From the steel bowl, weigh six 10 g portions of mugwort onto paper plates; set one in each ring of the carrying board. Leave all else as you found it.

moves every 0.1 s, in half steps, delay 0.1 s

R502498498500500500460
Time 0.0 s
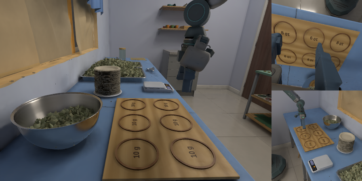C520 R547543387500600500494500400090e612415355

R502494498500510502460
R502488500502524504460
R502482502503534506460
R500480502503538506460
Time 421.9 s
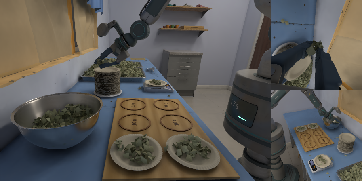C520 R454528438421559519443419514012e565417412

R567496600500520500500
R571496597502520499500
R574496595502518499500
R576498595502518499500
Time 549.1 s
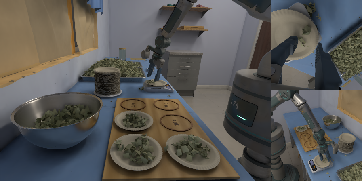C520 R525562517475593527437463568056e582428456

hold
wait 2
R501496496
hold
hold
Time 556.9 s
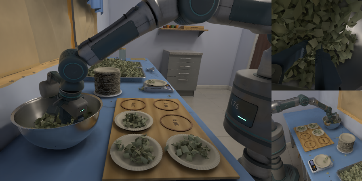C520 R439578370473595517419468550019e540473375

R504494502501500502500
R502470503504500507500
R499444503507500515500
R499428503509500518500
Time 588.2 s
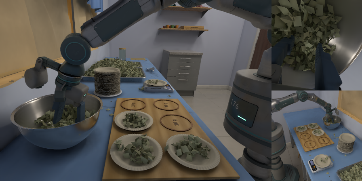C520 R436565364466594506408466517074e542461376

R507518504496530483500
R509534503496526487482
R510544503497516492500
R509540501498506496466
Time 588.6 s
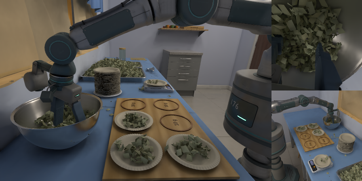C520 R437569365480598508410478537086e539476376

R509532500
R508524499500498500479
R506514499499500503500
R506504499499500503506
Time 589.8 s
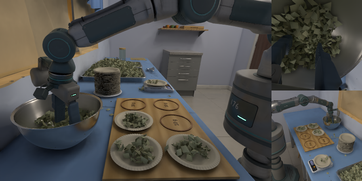C520 R438565365479597515421475556079e540472374

R505508506505532506500
R505520506504528504482
R507532501503518503500
R508538500501506501466
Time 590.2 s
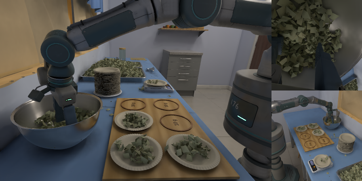C520 R438567366480595522436470571086e540476372

R510538498
R507532498500500500479
R506522500
R504508501500500500506
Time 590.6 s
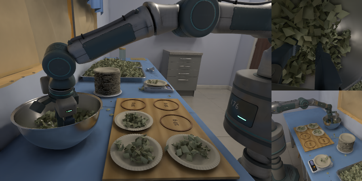C520 R439575366480595523438470572038e540483372

R503466505
R502432513500500500535
R495428543502502501500
R492462572500504500524
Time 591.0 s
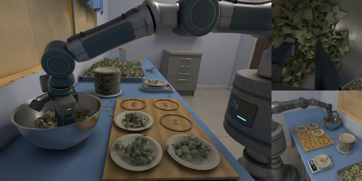C520 R438570366480595523438469572064e540479372

R489500582500506500500
R491524568500504500487
R504544524500502500500
R514550486500502500464
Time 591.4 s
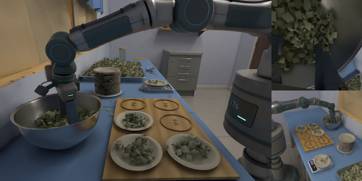C520 R436568380481595524440470574088e538480379

R519536459
R519516456502500501467
R520506458
R519498459500500500516
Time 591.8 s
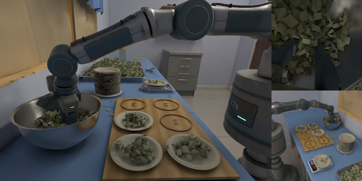C520 R438576375481595524441469575038e539483376

R513460474500498500500
R506420489499494502528
R505406497499484502500
R510426498500472500516
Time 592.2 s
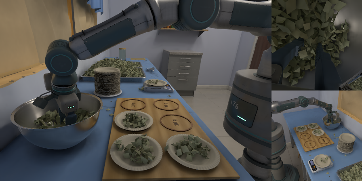C520 R440569369480595524440469573048e540474373

R508450497500464500500
R507462496501464501500
R506468495501464501500
R506470495500466500500
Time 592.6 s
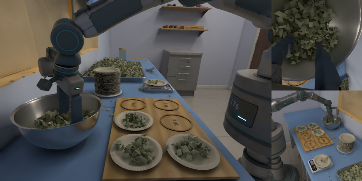C520 R441558368475595520425468558064e543459374

R506478498498478501500
R504490500498490501500
R503496501
hold
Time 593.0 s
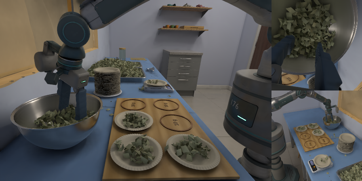C520 R442554367471595515417468545064e545452375

hold
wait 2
R501498502
hold
hold
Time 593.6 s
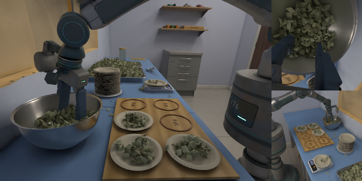C520 R441554367472595515417468545064e544452375

R503496501
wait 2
R504486498500486500503
R506476494500472500505
R506466495501464502500
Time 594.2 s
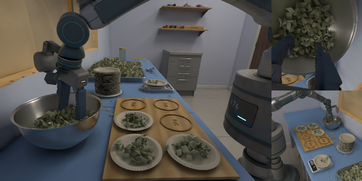C520 R441554367471595514415468543064e545452375

R509468496501462502504
R509468495501462502500
R507468494498462501500
R507468492498464500500
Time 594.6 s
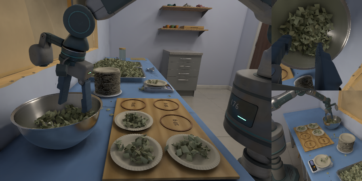C520 R442548366468594507408467519071e547444377

R507470495498464500504
R509468493500462502500
R508470494500464502500
R506478496498478502500
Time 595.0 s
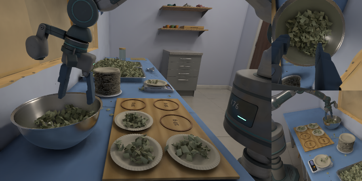C520 R443542364466594499406466495075e550439380

R504492500498492500500
hold
hold
R502496500
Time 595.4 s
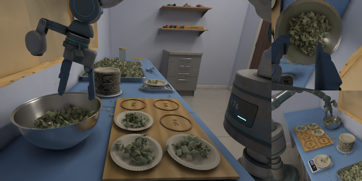C520 R444540364466594495407466486075e550437381

R501502496500492498500
R495516491501478496500
R490528486501466494500
R489532485502460492500
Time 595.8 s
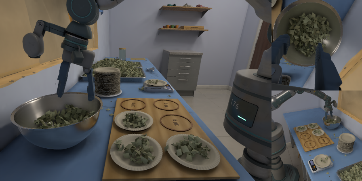C520 R443542363469595492408468477075e549439381

R490530485502460492500
R492530487502462494500
R491532485502462495503
R489532486503462495500
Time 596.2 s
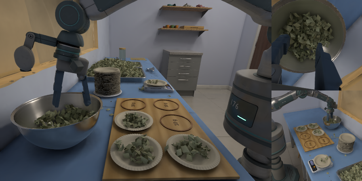C520 R440549359476596487416473452075e544450381

R490540485503460495500
R490550486503462495500
R493564489504468495500
R498574493503480497500
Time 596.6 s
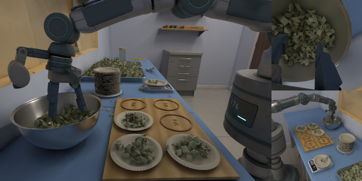C520 R438558356485598485431478431078e540467380

R503576497
R506574500
R510560505499500501483
R514534509
